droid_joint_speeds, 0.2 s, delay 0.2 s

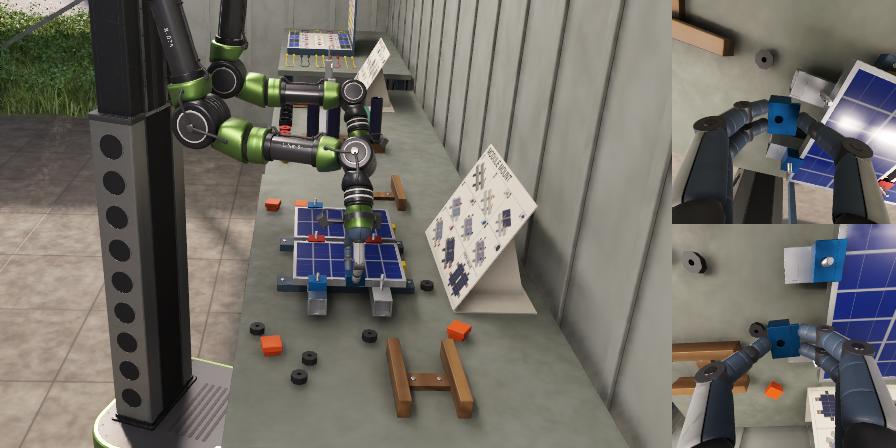R joints -4 8 81 -38 -78 -105, 541 -259 130, 0 0 -100, -38 92 0, 27, tips 0 -22 144, 12 22 146, -12 23 146. L joints 17 -14 104 38 -79 103, 396 248 124, 0 1 -100, 56 -83 -1, 27, tips 0 21 144, 12 -23 146, -12 -23 146. Torso joints 837. Base. Camera 888 -1573 845, -26 87 -41, 95 31 5

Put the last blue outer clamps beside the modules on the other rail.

[-0.13, 0.17, -0.28, -0.03, -0.03, 0.21, 0.90, 0.000, 0.000, 0.000, 0.000, 0.000, 0.000, 0.000, 0.000, 0.000, -0.15, 0.14, -0.15, -0.02, -0.04, -0.08, 0.90, 0.000, 0.000, 0.000, 0.000, 0.000, 0.000, 0.000, 0.000, 0.000, 0.000, 0.000, 0.000, 0.00]
